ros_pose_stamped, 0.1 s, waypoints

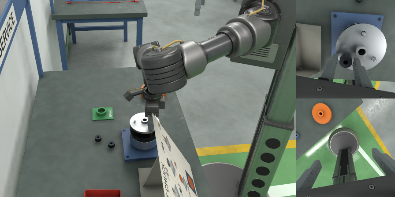R 300 -101 410, 0 0 -100, 0 -100 0, 110. L 361 371 143, 0 0 -100, 28 -96 0, 33. Base. Camera 130 1256 957, 21 -76 -61, -96 -29 3
right_pose: {position: {x: 0.2998, y: -0.1007, z: 0.4104}, orientation: {x: -1.000, y: 0.000, z: 0.000, w: 0.000}}
right_gripper: {position: 0.1100}
left_pose: {position: {x: 0.3612, y: 0.3709, z: 0.1429}, orientation: {x: 0.990, y: 0.139, z: -0.002, w: 0.002}}
left_gripper: {position: 0.0333}
base: {forward: 0.0000, left: 0.0000, turn_left: 0.000}

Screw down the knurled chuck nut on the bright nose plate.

right_pose: {position: {x: 0.2998, y: -0.1008, z: 0.4102}, orientation: {x: -1.000, y: 0.000, z: 0.000, w: 0.000}}
left_pose: {position: {x: 0.3616, y: 0.3711, z: 0.1420}, orientation: {x: 0.871, y: 0.491, z: -0.002, w: 0.000}}
